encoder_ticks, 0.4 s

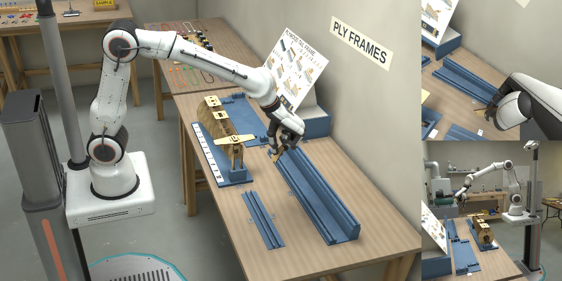R joints 15 8 106 -5 44 -25, 622 -110 226, -15 0 -99, 99 -9 -15, 0, tips 21 56 176, 23 75 178, 9 64 89, -15 61 80, -31 59 72. Torso joints 549. Base. Camera 101 -1164 1051, 21 80 -56, 97 -26 0
2214,2141,3250,1994,2550,1759,0,21,56,176,23,75,178,9,64,89,-15,61,80,-31,59,72,549,0,0,2048

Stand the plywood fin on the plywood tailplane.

2088,2080,3260,1853,2693,1896,0,23,69,171,25,63,173,9,64,89,-15,61,80,-30,59,73,549,0,0,2048
